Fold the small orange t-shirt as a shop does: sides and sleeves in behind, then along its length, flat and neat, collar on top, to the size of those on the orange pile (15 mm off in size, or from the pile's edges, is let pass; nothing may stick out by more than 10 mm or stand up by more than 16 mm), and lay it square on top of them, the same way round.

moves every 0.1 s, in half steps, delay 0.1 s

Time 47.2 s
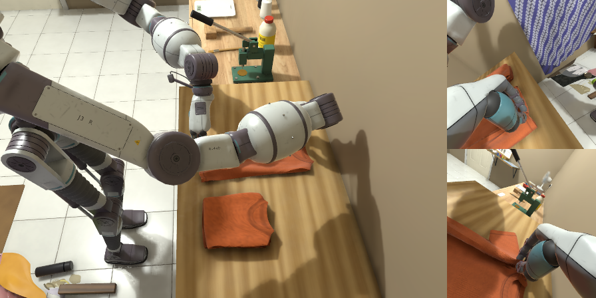C553 R559718435500600499493501600000t523550652i529570654m506568654e468649358 L478719425501600501493500600000t522448651i531429654m506436651e415667544

R501478486 L497480481
R501478484 L499478482i499519493
R501478482 L499478482
R501478482 L500476480500500502500t503477490m500503499
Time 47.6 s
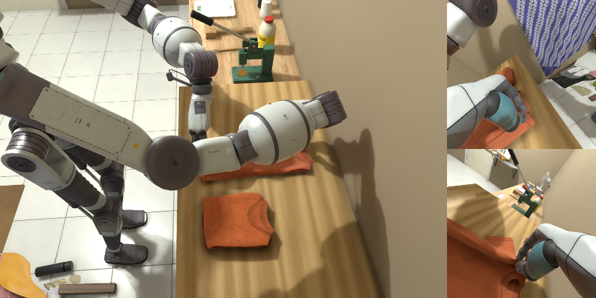C553 R559713432500600499493501600000t523551652i530570654m505567653e468648354 L478715421501600501493499600000t522448651i531430654m506436651e418667542

R503478482 L500476480
R503478482 L500478480t503477490
R501478482 L500478480t503476490i497519492m500503499
R500480480 L500478478
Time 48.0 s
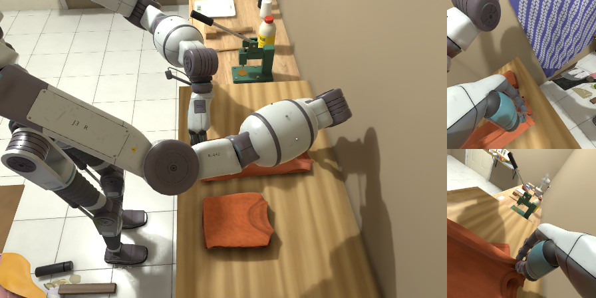C553 R560707428500600500493500600000t523551652i530570654m505567653e468647350 L478709417500600500493500600000t522447651i532430654m506437651e421667539

R502478478 L500478478i498520492
R502478478 L500478478m501504498
R502480478 L500478476
R502482478500500500500 L500480476t505476489i500521491
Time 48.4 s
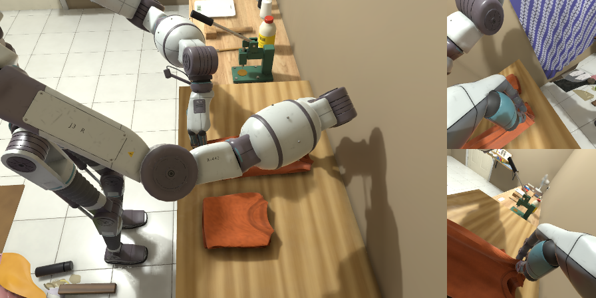C553 R560702423500600500493500600000t523551652i530570654m505567653e468646346 L478704412500600500493500600000t520446651i529429655m506437652e425667536

R502480478 L500480476
R502480478 L500480476
R500484476 L500482476
R500484476e502488480 L502484476i497520492
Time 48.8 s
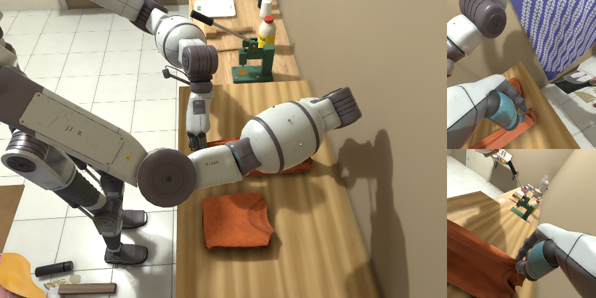C553 R561698418500600500493500600000t523551652i530570654m505567653e467644342 L478700407500600501493499600000t521446651i532430654m506437652e429667531

R502484478 L502484476
R504484478 L500484476
R502490478 L500486478
R502488478 L502488478
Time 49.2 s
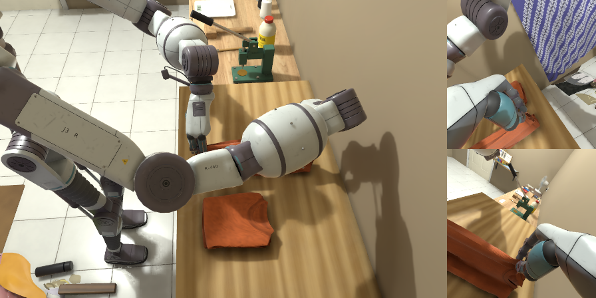C553 R561694413500600500493500600000t523551652i530570654m505567653e467642338 L479696402500600501493499600000t520446651i530430655m506437651e432666527

R502488480 L502488478
R502490480 L502490480
R501492482 L502490480
R501492482 L501492482
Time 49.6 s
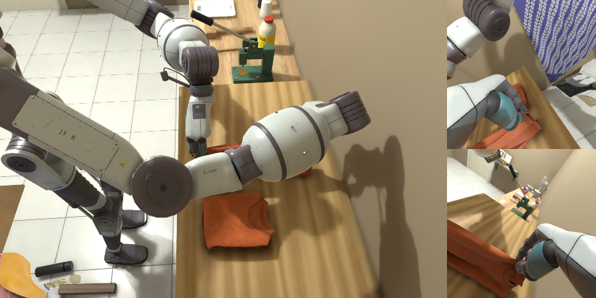C553 R561692409500600500493500600000t523551652i530570654m505567653e467641336 L479694397500600501493499600000t520446651i530430655m506437651e435666523

R501492484 L501494484
L500496490
hold
hold
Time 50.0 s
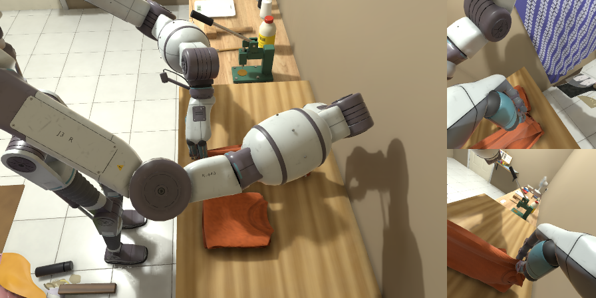C553 R561691406500600500493500600000t523551652i530570654m505567653e466641334 L479692394500600501493499600000t520446651i530430655m506437651e437666520

hold
hold
R500500498
hold
hold
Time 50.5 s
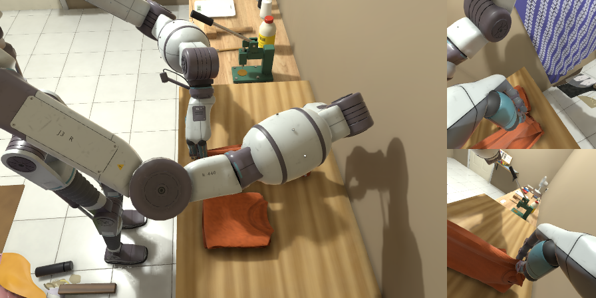C553 R561691406500600500493500600000t523551652i530570654m505567653e466641334 L479692394500600500493500600000t520446651i530430655m506437651e437666520

hold
hold
R501498494 L499498496
R502496488 L500496492
R501494482 L500496488
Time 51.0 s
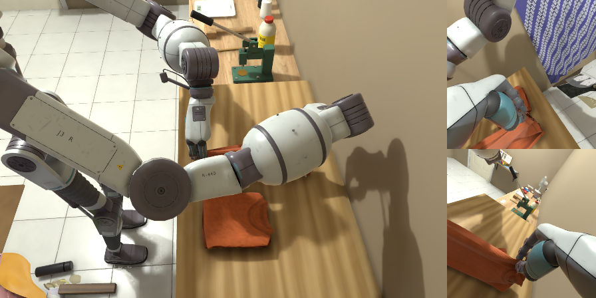C553 R561690405500600500493500600000t523551652i530570654m505567653e466641334 L479692394500600500493500600000t520446651i530430655m506437651e437666519

R501496482 L500498488
R502498480 L500498488
R502498480 L500498488
R502500478 L501500486
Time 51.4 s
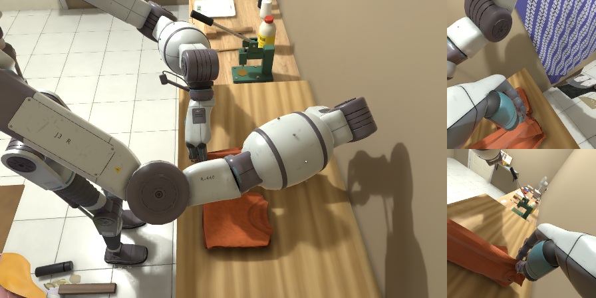C553 R562690401500600500493500600000t523551652i530570654m505567653e466640332 L479691391500600501493499600000t520446651i530430655m506437651e438666517

R502502478 L501502484
R502504478 L501502484
R504504478 L501504486
R503510486 L499510494
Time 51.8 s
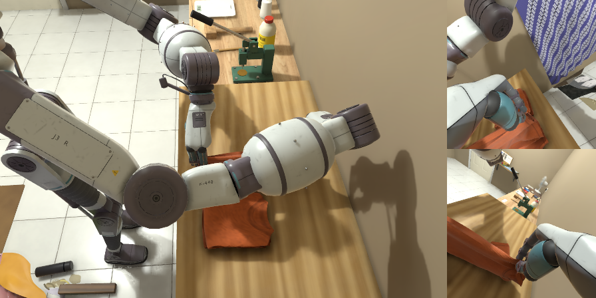C553 R562690397500600500493500600000t523551652i530570654m505567653e465640330 L480692388500600501493499600000t520446651i530430655m506437651e439667514

R501514496 L498514500
R499520504 L499516504
R501520506 L501518506
R500518510 L500516508
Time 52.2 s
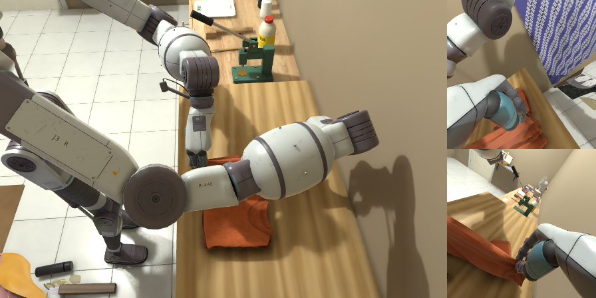C553 R562693396500600500493500600000t523551652i530570654m505567653e465641330 L480695387500600501493499600000t520446651i530430655m506437651e439667514

R497512514 L498512510
R499510518 L497510514
R498510522 L499510518
R498508524 L498508520
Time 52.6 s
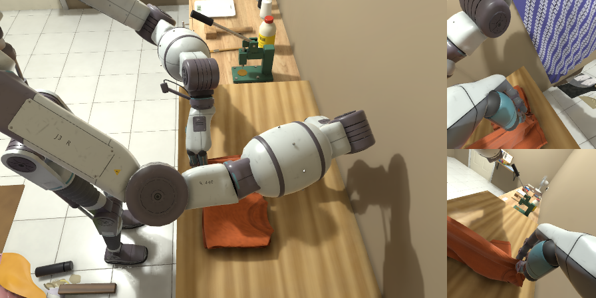C553 R562696399500600500493500600000t523551652i530570654m505567653e465642332 L479698390500600501493499600000t520446651i530430655m506437651e437668516

R498508524 L498508520
R498510522 L497510518
R498512520e505500507 L497510516
R499510518 L499510514
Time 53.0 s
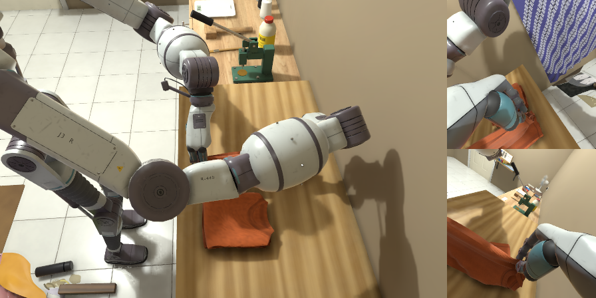C553 R562698404500600500493500600000t523551652i530570654m505567653e465643335 L479700394500600500493500600000t520446651i530430655m506437651e434668520

R499510516 L499510514
R499512516 L499512514
R499512516 L499512514
R499512516 L499512514
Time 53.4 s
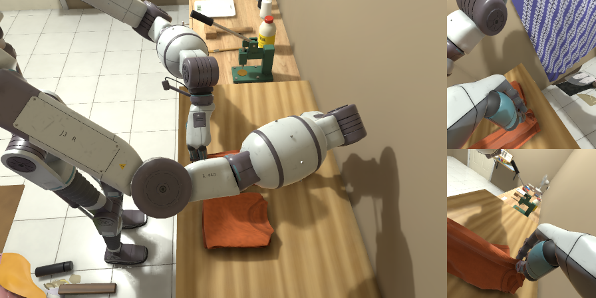C553 R561701407500600500493500600000t523551652i530570654m505567653e466644336 L479702397500600500493500600000t520446651i530430655m506437651e433669522

R499512514 L498512512
R499512514 L498514512
R499510514 L498514512
R498512512 L498512512
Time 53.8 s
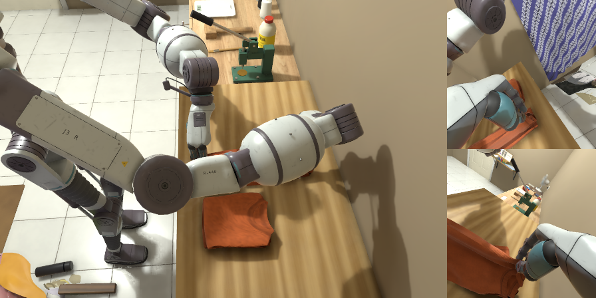C553 R561703411500600500493500600000t523551652i530570654m505567653e466645339 L479705400500600500493500600000t520446651i530430655m506437651e431669525

R498512510 L500510510
R500510510 L500510508
R500508508 L499510508
R501506506
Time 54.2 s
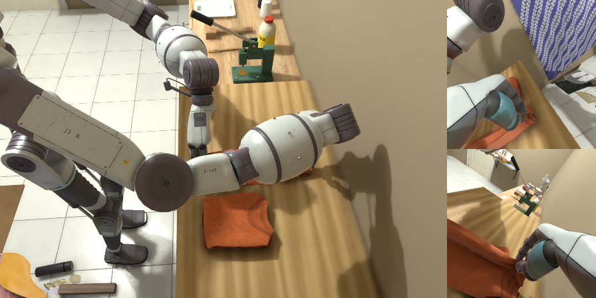C553 R561706413500600500493500600000t523551652i530570654m505567653e466646341 L479707402500600500493500600000t520446651i530430655m506437651e429669527

L500502502
hold
hold
hold
R499506504500498498500 L499506504
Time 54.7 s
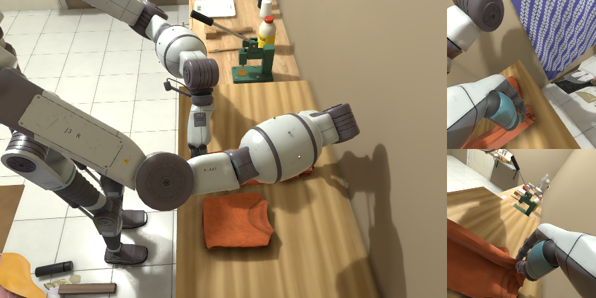C553 R561706414500600500493500600000t523551652i530570654m505567653e466646341 L479708403500600500493500600000t520446651i530430655m506437651e428669527

R498510510 L499510508498498500500
R497514514502498500500 L498514512
R499514514 L497516514
R499516514 L499516514
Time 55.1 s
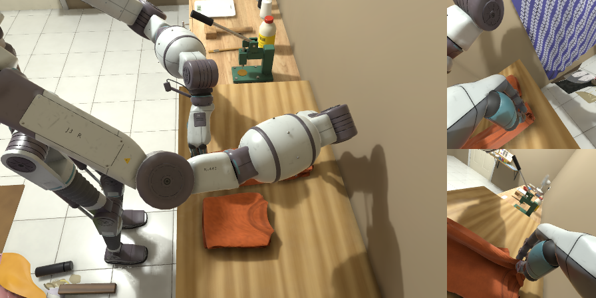C553 R561708416500600501492499600000t523551652i530570654m505567653e466647343 L478710405500600500492500600000t520446651i530430655m506437651e427670529

R499518516 L499516514
R499516518500498500500 L499518514500498500500
R498516520 L499518516
R498516522 L498518520
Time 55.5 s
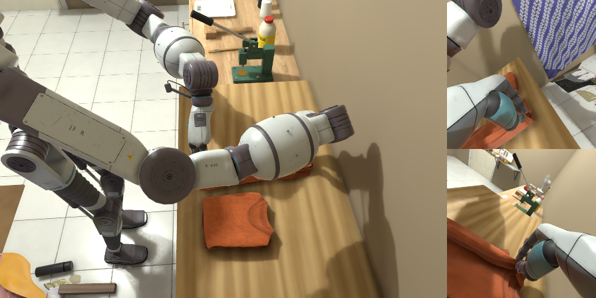C553 R560712419500600501491499600000t523551652i530570654m505567653e466648346 L478714408500600500491500600000t520446651i530430655m506437651e424670531

R498518522 L498518520
R498516522 L497518518
R498516522 L497518518500498500500
R498514522498498498500 L498516520
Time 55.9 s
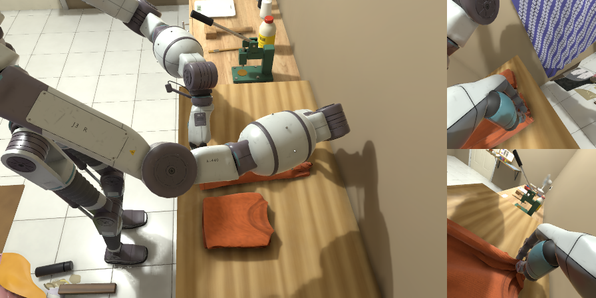C553 R560715424500600501491499600000t523551652i530570654m505567653e467649350 L478717411500600499491501600000t520446651i530430655m506437651e421670534

R498512524 L498512522
R500510524500498500500 L498510522
R498508522 L498510522
R498508520 L498508520
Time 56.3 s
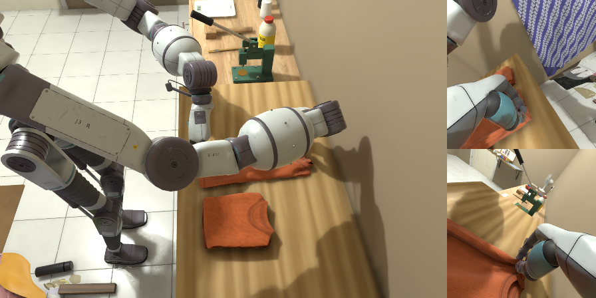C553 R559718429500600500490500599000t523551652i530570654m505567653e467649354 L477720416500600499490501600000t520446651i530430655m506437652e419670537

R498506520 L498506520500498500500
R498504520 L499504518
R499502516 L499502516
R500502508
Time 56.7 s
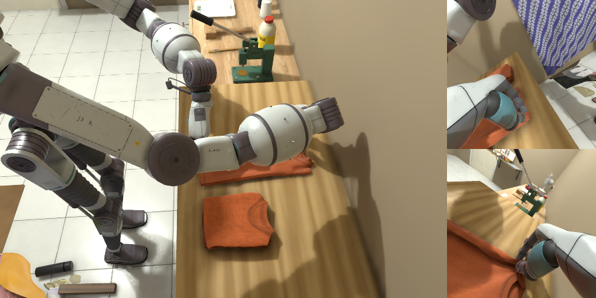C553 R559720434500600500490500599000t523551652i530570654m505567653e467650358 L477722421500600499490501599000t520446651i530430655m506437651e416669541

hold
R500500500
L500500500
hold
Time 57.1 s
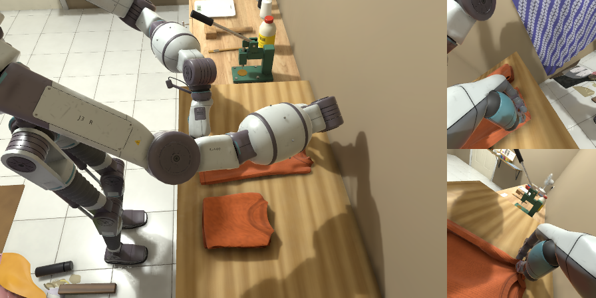C553 R559720434500600500490500599000t523551652i530570654m505567653e467650359 L477722421500600499489501599000t520446651i530430655m506437651e416669542

R501502504500498500500 L501502504502498502500
R500504508 L501504506
R500504510 L501504506
R500504510 L499504508
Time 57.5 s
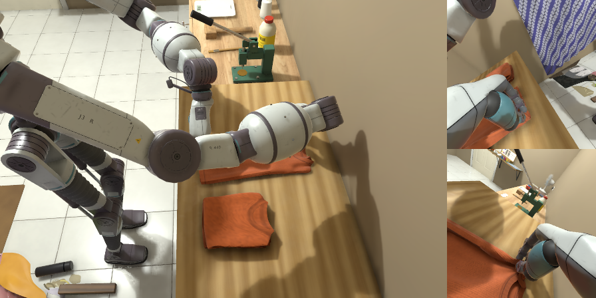C553 R559720435500600500489500599000t523551652i530570654m505567653e468649360 L477722422499600500489500599000t520446651i530430655m506437651e416669542

R500504512 L499504508
R499504514500498500500 L498504510
R500504512 L500504510
R500504512 L500504510500498500500
